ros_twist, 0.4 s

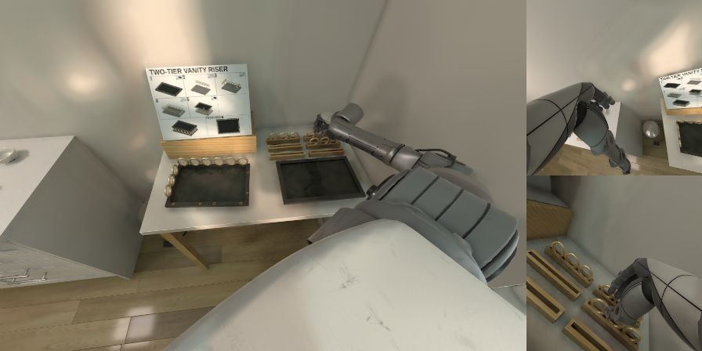R 532 -718 1000, 13 -5 -99, 91 -39 14, 23, tips 15 31 134, 25 70 135, 6 70 135, -11 71 131. L 666 131 1705, 0 0 -100, -100 0 0, 104, tips 9 10 133, 25 -112 135, 7 -113 135, -11 -113 131. Base. Head -38 52. Camera 114 -49 1622, 48 -37 -79, -61 -79 0

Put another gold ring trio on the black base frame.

right_twist: {linear: {x: -0.057, y: -0.178, z: -0.033}, angular: {x: 0.01, y: -0.01, z: -0.33}}
right_gripper: {position: 0.024}
right_thumb: {thumb_x: 0.000, thumb_y: 0.000, thumb_z: 0.000}
right_index: {index_x: 0.000, index_y: 0.000, index_z: 0.000}
right_middle: {middle_x: 0.000, middle_y: 0.000, middle_z: 0.000}
right_ring: {ring_x: 0.000, ring_y: 0.000, ring_z: 0.000}
left_twist: {linear: {x: 0.000, y: 0.000, z: 0.000}, angular: {x: 0.00, y: 0.00, z: 0.00}}
left_gripper: {position: 0.104}
left_thumb: {thumb_x: 0.000, thumb_y: 0.000, thumb_z: 0.000}
left_index: {index_x: 0.000, index_y: 0.000, index_z: 0.000}
left_middle: {middle_x: 0.000, middle_y: 0.000, middle_z: 0.000}
left_ring: {ring_x: 0.000, ring_y: 0.000, ring_z: 0.000}
cmd_vel: {linear: {x: 0.000, y: 0.000}, angular: {z: 0.000}}
head: {pan: 0.00, tilt: 0.00}
